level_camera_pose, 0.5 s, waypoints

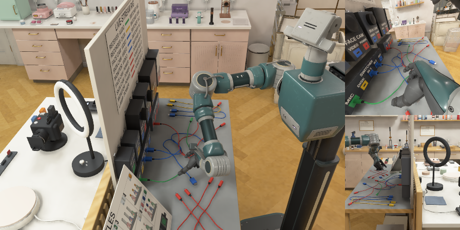R 19 869 875, -67 71 21, 29 0 96, 57, tips 15 -2 124, 15 97 125, 7 43 74, -10 40 66, -22 39 60. Base. Camera 972, -2 58 81, 100 3 0
R505717469433571521529500596057t500500500i500500500m500500500r500500500l500500500 B500500500

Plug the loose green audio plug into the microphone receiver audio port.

R509719498449576540561499579027t501520482i502476482m500499500
